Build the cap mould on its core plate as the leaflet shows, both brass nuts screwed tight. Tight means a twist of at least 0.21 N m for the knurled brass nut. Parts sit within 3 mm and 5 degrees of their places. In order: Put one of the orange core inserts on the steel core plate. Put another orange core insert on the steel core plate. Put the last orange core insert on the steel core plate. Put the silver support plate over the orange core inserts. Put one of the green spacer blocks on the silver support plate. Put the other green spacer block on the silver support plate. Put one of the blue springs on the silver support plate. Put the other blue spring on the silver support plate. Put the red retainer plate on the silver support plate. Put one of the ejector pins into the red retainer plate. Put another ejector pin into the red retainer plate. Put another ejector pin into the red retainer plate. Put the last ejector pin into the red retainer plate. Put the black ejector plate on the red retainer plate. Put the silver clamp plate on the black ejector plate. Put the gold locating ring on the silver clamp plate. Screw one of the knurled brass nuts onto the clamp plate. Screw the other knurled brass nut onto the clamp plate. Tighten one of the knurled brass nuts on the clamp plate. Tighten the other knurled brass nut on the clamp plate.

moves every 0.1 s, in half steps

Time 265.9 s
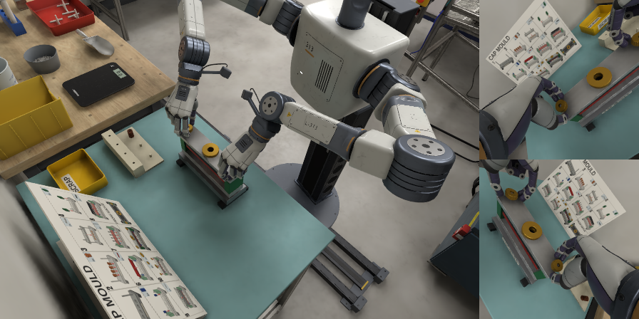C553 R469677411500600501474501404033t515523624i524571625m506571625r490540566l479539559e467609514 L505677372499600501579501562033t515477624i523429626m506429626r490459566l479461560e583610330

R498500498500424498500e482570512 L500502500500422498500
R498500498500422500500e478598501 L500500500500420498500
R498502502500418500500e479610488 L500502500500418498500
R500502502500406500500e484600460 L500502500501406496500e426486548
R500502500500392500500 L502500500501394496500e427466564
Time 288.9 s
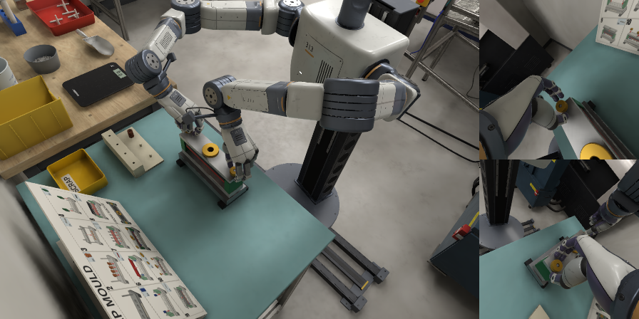C553 R469677411500600499592499461033t515523625i524571625m506571626r490540566l479539560e462634495 L505677372499600500448500585033t515477624i524429625m507429626r490460566l479461560e555596354

hold
hold
hold
Rt500505500i500498501m500495500 Lt500497500i500502500m500504499
R500500500500502502500t500506500i500497501m500494500 L500500500500502500500t500496500i500504500m500506499
Rt500506499i500496500m500494499 Lt500496500m500505500
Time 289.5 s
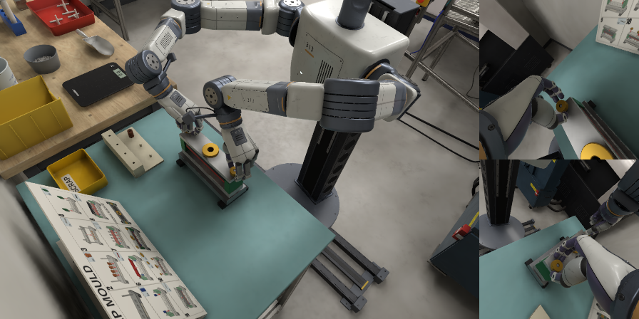C553 R469677411500600500592500461026t515526625i524569626m506566626r490540566l479539560e462634495 L505677372500600500448500586027t515475624i524432625m507434625r490460566l479461560e554597354

Rt500501500i500494500m500494500 L500500500500502500500t500499500i500504500m500504500
R502500500500502500500i500494500m500499500 Lt500502500i500504500m500504500
Ri500495500 L500500500500502500500t500502500m500505500
R500500500i499494500m500500499 L500500500i500504500m499500500
R498500500500508500500t501504499i499498499m500498499 L500500500500508500500i500504500m500499500
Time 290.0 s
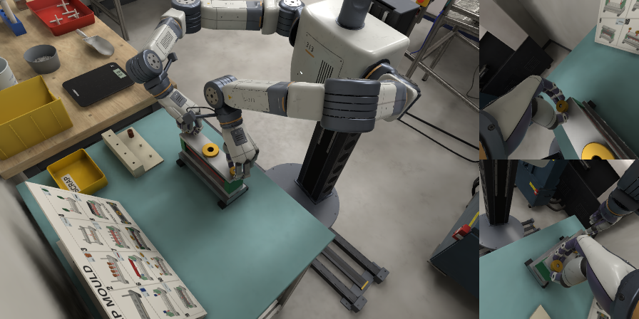C553 R469677411500600500592500460023t514525625i524562626m506565626r490540566l479539560e462634495 L505677372500600500450500586024t515476624i524436625m506437625r490460566l479461560e555596354

R498500500500546500500t501512497i499495498m500494498r500500499l500500499 L498500500500546500500t500499500i500499500m500501500
R498500500500586500500t502519495i499493497m499491497r500500497l500500497 L498500500500586500500t501491498i499502499m500505498r500500499l500500499
R498500500500608500500i499492497l501500497 L500500502500608500500t501487497i499504498m500507497r500500497l500500497e554482466
R500500500498610500500t502519494i498490497m499490496r500500497e507468582 L500498502500608500500t501485497i499507498m500508497l501500497
R500500500498600500500t502520494i498488497m500489496r500500497l501501497e510448559 L500498500500598500500t500485496i499508498m500509497r500500497
